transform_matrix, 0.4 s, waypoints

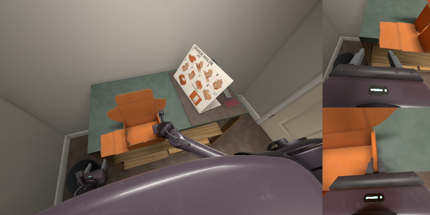R 463 -110 41, 53 -1 -85, -1 -100 1, 9. L 341 287 29, 81 -1 -59, -1 -100 0, 70. Base. Head -16 56. Camera 122 -18 782, 54 -15 -83, -27 -96 0
right matrix: 0.851 -0.007 0.526 0.463 -0.003 -1.000 -0.008 -0.110 0.526 0.005 -0.851 0.041; gripper: 0.009
left matrix: 0.589 -0.011 0.808 0.341 -0.004 -1.000 -0.010 0.287 0.808 0.002 -0.589 0.029; gripper: 0.070
base: 0.000 0.000 0.000
head: -0.278 0.978

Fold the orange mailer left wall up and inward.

right matrix: 0.850 -0.007 0.527 0.463 -0.005 -1.000 -0.005 -0.109 0.527 0.002 -0.850 0.041; gripper: 0.005
left matrix: 0.590 -0.002 0.807 0.379 0.001 -1.000 -0.003 0.285 0.807 0.003 -0.590 -0.011
